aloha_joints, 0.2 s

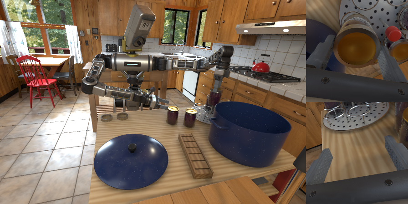R joints 73 7 -105 100 -12 -11 -95, 325 239 71, 5 97 -25, 100 -5 0, 88. L joints 94 76 -68 81 -93 116 -125, 402 502 217, -1 -1 -100, -76 64 0, 70. Torso joints 397. Base. Camera 1197 34 482, -91 11 -41, 10 99 5
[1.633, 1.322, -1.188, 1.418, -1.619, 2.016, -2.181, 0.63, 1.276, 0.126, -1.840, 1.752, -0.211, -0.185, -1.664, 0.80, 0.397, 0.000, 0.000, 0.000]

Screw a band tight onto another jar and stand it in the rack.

[1.644, 1.269, -1.188, 1.327, -1.665, 2.016, -2.134, 0.52, 1.275, 0.127, -1.839, 1.753, -0.212, -0.184, -1.665, 0.80, 0.398, 0.000, 0.000, 0.000]
